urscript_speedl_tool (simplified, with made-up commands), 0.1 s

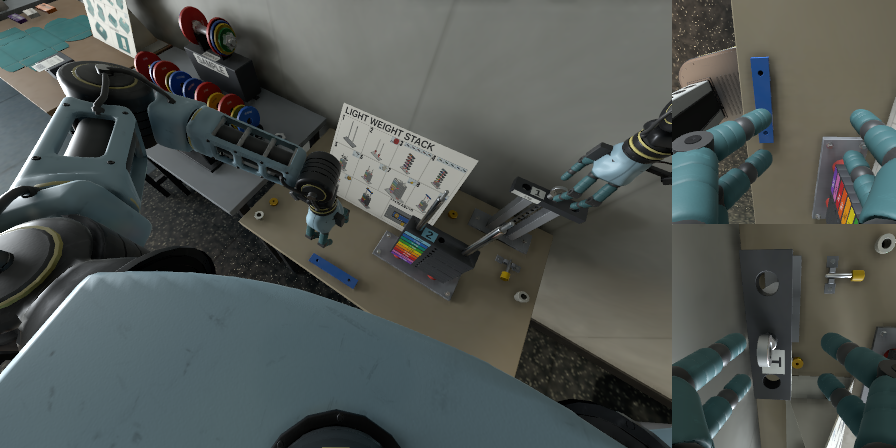R 563 444 310, 4 100 6, -56 7 -82, 55, tips 19 -36 131, 19 35 131, -19 36 131, -19 -36 131. L -23 533 240, 3 100 -2, 56 0 83, 58, tips 19 57 131, 19 -17 131, -19 -17 131, -19 58 131. Base. Camera 718, 0 90 44, 100 0 0

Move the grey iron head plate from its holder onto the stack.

right: speedl(in_tool([0.000, 0.000, 0.000, 0.00, 0.00, 0.00]), a=5)
right: rq_move(128)
right: set_thumb([0.000, 0.000, 0.000])
right: set_index([0.000, 0.000, 0.000])
right: set_middle([0.000, 0.000, 0.000])
right: set_ring([0.000, 0.000, 0.000])
left: speedl(in_tool([0.163, 0.026, 0.039, -0.02, 0.06, 0.00]), a=5)
left: rq_move(122)
left: set_thumb([0.000, 0.000, 0.000])
left: set_index([0.000, 0.000, 0.000])
left: set_middle([0.000, 0.000, 0.000])
left: set_ring([0.000, 0.000, 0.000])
set_base([0.000, 0.000, 0.00])
